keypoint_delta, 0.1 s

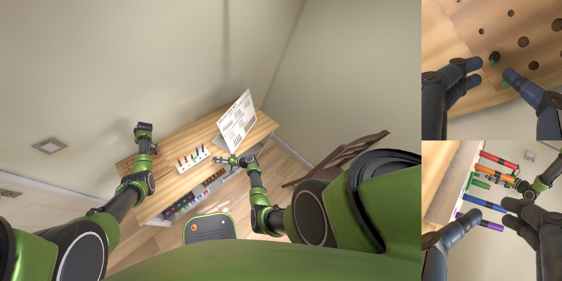R 29 849 399, -99 0 12, -5 -90 -43, 22, tips 0 -20 145, 12 19 147, -12 19 147. L -406 856 476, 15 99 0, -99 15 -2, 23, tips 0 21 146, 12 -19 147, -12 -19 146. Base. Camera 939, 0 84 54, 100 0 0

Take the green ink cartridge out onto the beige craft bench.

R500500500500496498500504502t500500500i500500500m500499500 L500478500504499500495500500t500499500i500500500m500500500 B500500500
